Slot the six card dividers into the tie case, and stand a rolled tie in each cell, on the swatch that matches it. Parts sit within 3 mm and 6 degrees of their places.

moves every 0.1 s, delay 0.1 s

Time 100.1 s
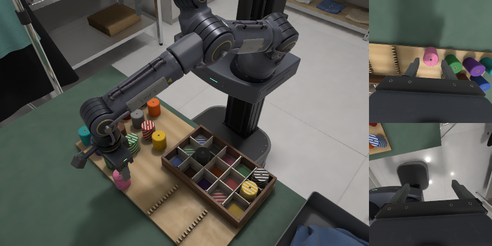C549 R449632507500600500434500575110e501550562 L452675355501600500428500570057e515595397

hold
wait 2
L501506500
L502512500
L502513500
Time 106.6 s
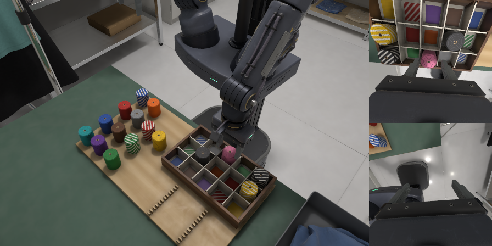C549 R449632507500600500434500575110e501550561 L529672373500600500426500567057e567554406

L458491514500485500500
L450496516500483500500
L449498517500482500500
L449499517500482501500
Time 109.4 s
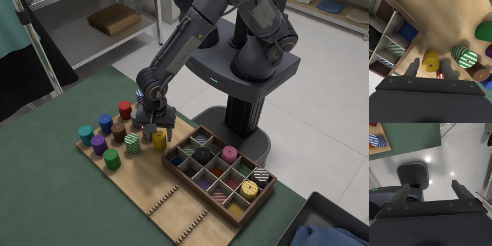C549 R449632507500600500434500575110e501550562 L479681389500600500401500512057e528565412

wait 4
L501499501500500500495
hold
hold
hold
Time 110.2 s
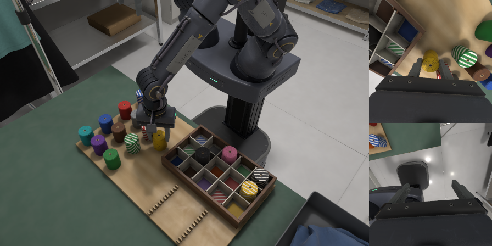C549 R449632507500600500434500575110e501550562 L479681389500600500401500512044e528565412

L501492500
L501484500
L500471500
L501462500
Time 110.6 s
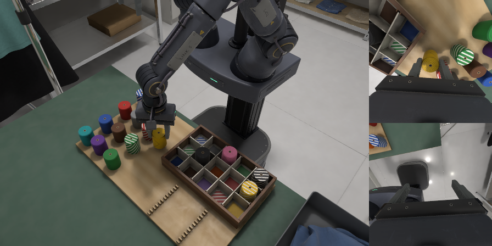C549 R449632507500600500434500575110e501550562 L479674389500600500401500512044e531562413

L504461497
L509467493
L519476482
L530485471
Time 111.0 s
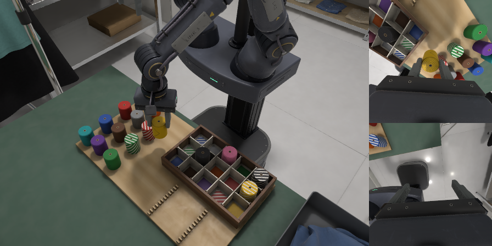C549 R449632508500600500434500575110e501550562 L481661387500600500401500512044e537558415

L537493464
L539497462
L540499461
L539499462
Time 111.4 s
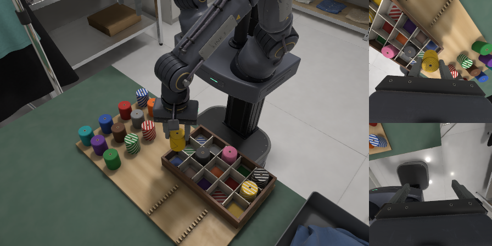C549 R449632507500600500434500575110e501550562 L498658369500600500401500512044e549556409

L540499461
L539499461
L538500462
L538500462
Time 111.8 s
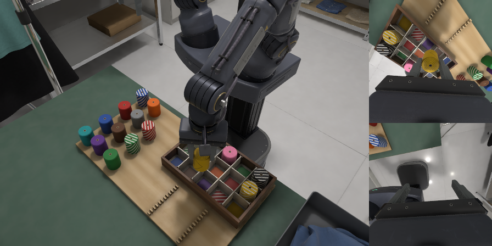C549 R449632507500600500434500575110e501550562 L514658352500600500401500512044e556558403

L538500463
L537502464
L531505470
L525508476
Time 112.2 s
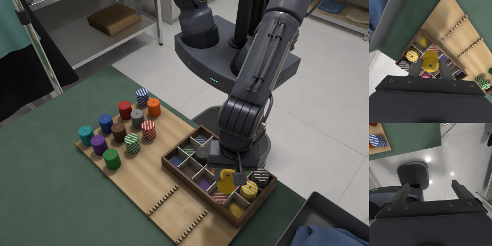C549 R449632507500600500434500575110e501550562 L529660336500600501401500512044e560562396

L515509486
L507509494
L502505499
L501501500
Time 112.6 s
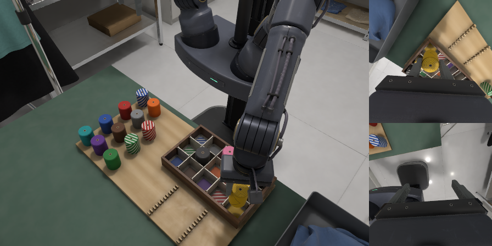C549 R449632507500600500434500575110e501550562 L533663332500600500401500512044e560564393

hold
hold
L501504501
L501511501
L500521501
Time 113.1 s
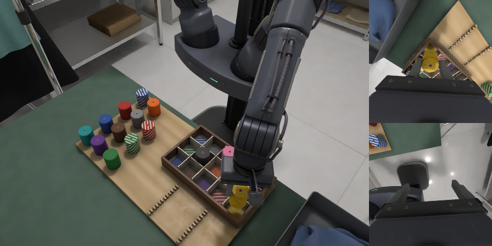C549 R449632507500600500434500575110e501550562 L534666332500600500401500512044e560565392

L500527500
L500526500
L501521501
L501514502
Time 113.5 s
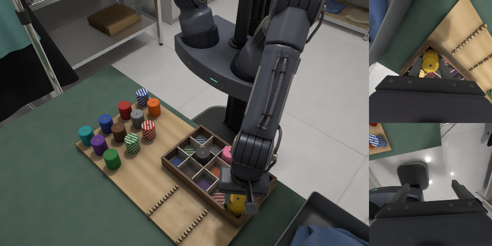C549 R449632507500600500434500575110e501550562 L533677331500600500401500512044e557570388

L501509501499500500513
hold
L501500501500500500500
hold
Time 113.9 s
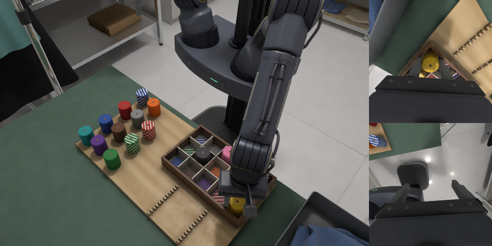C549 R449632507500600500434500575110e501550562 L534679332500600500401500512049e557571388

hold
L500499500
hold
hold
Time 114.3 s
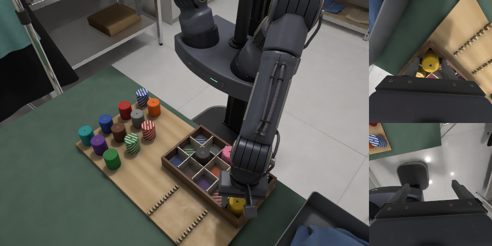C549 R449632507500600500434500575110e501550562 L533679331500600500401500512057e557571388

hold
L500493501
L500485502
L496480506
L489480513
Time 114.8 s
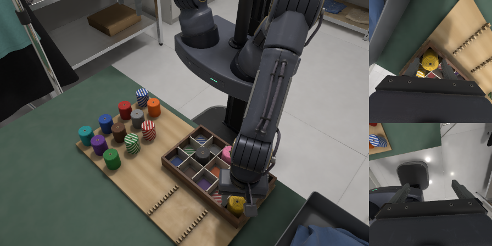C549 R449632507500600500434500575110e501550562 L533675332500600500401500512057e557568390

L478484524
L468490533
L462495539
L463498540
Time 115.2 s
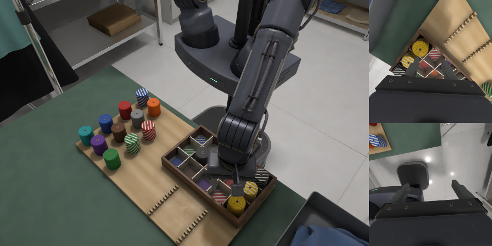C549 R449632507500600500434500575110e501550562 L522670343500600500401500512057e554563397

L462499541
L463500540
L462500540
L462499540
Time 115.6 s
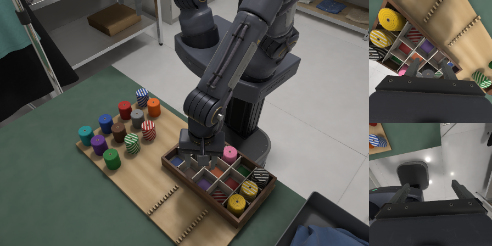C549 R449632507500600500434500575110e501550562 L506670361500600500401500512057e547560404

L461499541
L462500541
L463499539
L463499539
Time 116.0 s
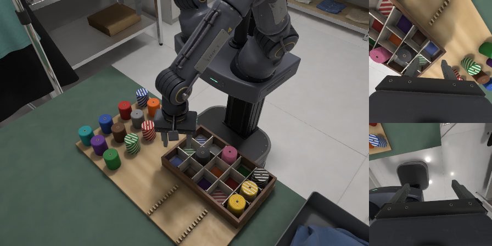C549 R449632507500600500434500575110e501550562 L490670378500600500401501512057e538559412

L463500539
L465502537
L470506532
L477509525
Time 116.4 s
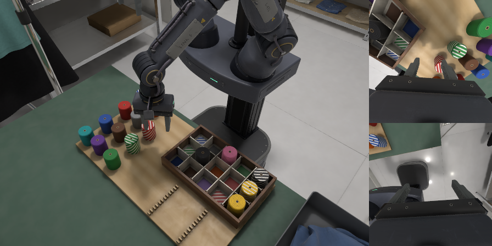C549 R449632508500600500434500575110e501550562 L474671395500600500401501512057e528562419

L487510514
L494509507
L499505502
hold
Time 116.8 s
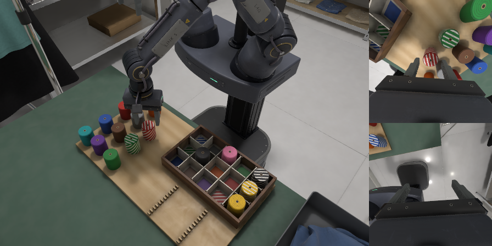C549 R449632508500600500434500575110e501550562 L469675401500600500401500512057e524564421

hold
L501499500
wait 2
L501506500
L501512499
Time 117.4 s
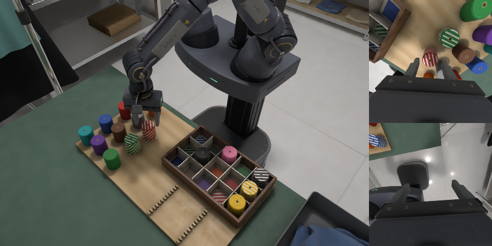C549 R449632508500600500434500575110e501550562 L469675401500600500401500512057e523564421

L502514499
L501511500
L501506501
hold
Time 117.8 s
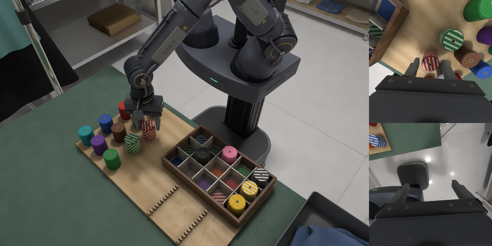C549 R449632507500600500434500575110e501550562 L469681401500600500401500512057e521567420

hold
L501499500500500500483
hold
L501499500
hold
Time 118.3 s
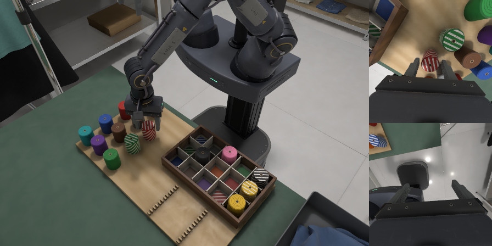C549 R449632508500600500434500575110e501550562 L469681401500600500401500512047e521567420

hold
hold
L501499500500500501495
hold
hold
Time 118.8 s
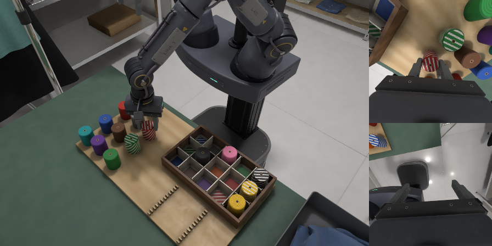C549 R449632508500600500434500575110e501550562 L469681400500600500401500512044e521567420

hold
L501492500
L501484500
L501471500
L502462500
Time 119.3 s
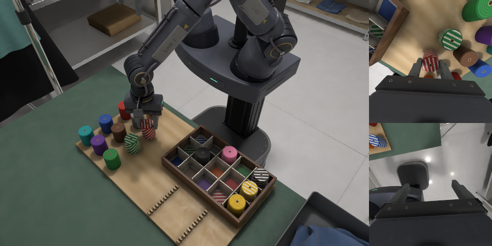C549 R449632508500600500434500575110e501550562 L469676401500600500401500512044e524563421

L504461497
L508466493
L519476481500499499500
L530485470500498499500
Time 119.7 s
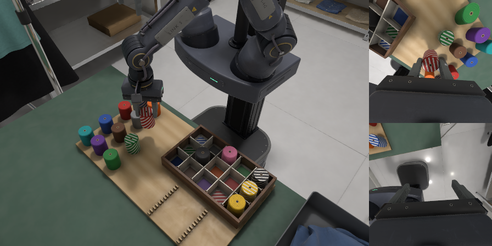C549 R449632508500600500434500575110e501550562 L471661398499600500401499512044e533557421

L538493462500497500500
L539497461500497500500
L540499460500497500500
L540499460500497500500
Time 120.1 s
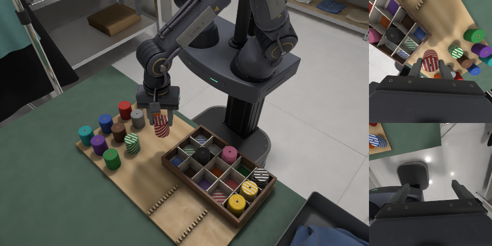C549 R449632507500600500434500575110e501550562 L486658382500600500400500508044e543555415

L540500460
L539500461500498500500
L538499461499497500500
L538499461499497500500
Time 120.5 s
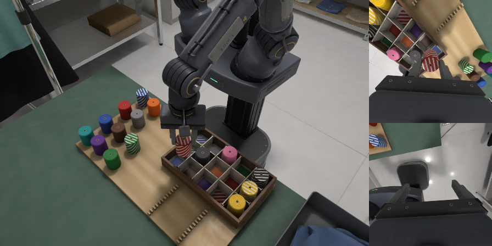C549 R449632507500600500434500575110e501550562 L503658364500600500400500504044e550556408

L538500461500497500500
L536502463
L531506469500498500500
L524508477
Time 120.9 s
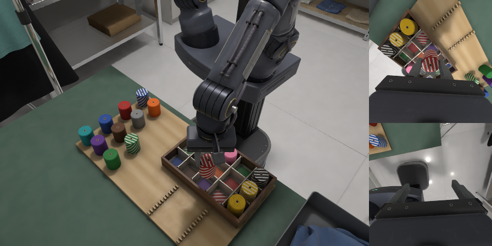C549 R449632507500600500434500575110e501550562 L518659347500600500400500501044e555559402

L515509486499499499500
L507509494
L502505499
L501501500
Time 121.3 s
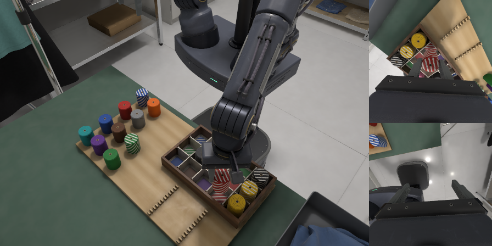C549 R449632507500600500434500575110e501550562 L523663342500600500400500499044e555561399

hold
hold
L500504501500500501500
L500511501
L501520502
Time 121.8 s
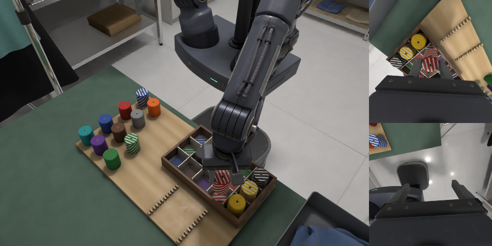C549 R449632507500600500434500575110e501550562 L523665342500600500400500499044e554562398

L501527501
L500527501
L500522501
L501514501
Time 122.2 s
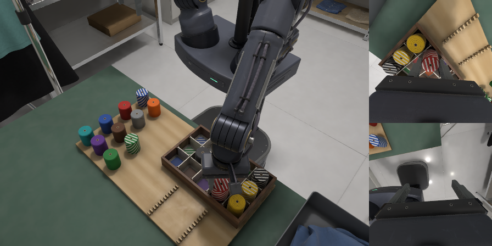C549 R449632507500600500434500575110e501550562 L523676342500600500400500499044e551566394

L501508501500500500513
L500503501
hold
hold
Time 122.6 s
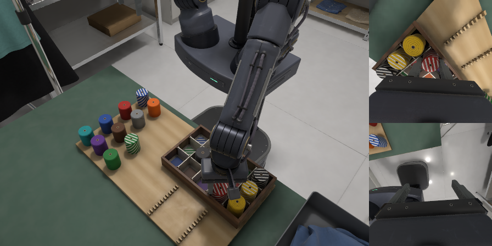C549 R449632507500600500434500575110e501550562 L523679342500600500400500499044e550568393

L501499500
hold
hold
hold
L501493501
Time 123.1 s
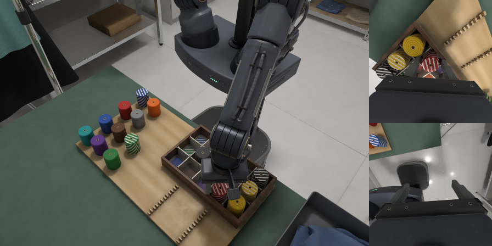C549 R449632507500600500434500575110e501550562 L523679342500600500400500499057e550568393

L500486502
L495481505
L487480509
L475485517
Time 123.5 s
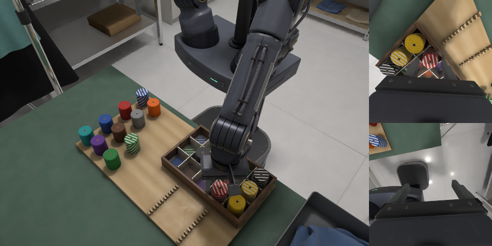C549 R449632507500600500434500575110e501550562 L522673343500600500400500499057e551564396

L463490525
L457495529
L455498530
L456499530
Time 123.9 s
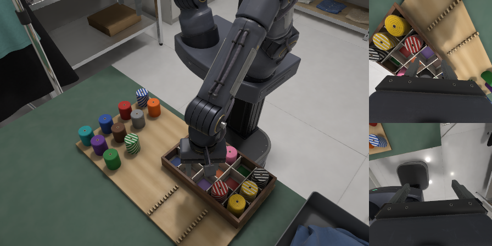C549 R449632507500600500434500575110e501550562 L506670354500600500400500499057e543563402

L455499531
L456499530
L455499529
L455500530
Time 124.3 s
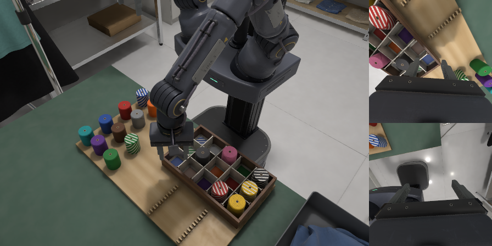C549 R449632507500600500434500575110e501550562 L486670367500600500400500499057e533564408

L455500530
L457500529
L459502527
L465506524
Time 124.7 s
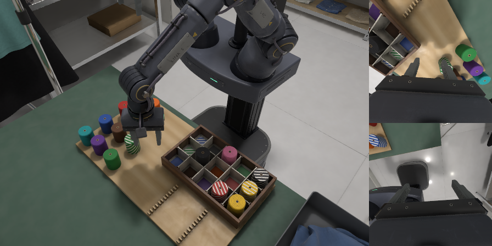C549 R449632507500600500434500575110e501550562 L467670380500600500400500499057e522569415

L473509518
L485510510
L493509505
L499505501
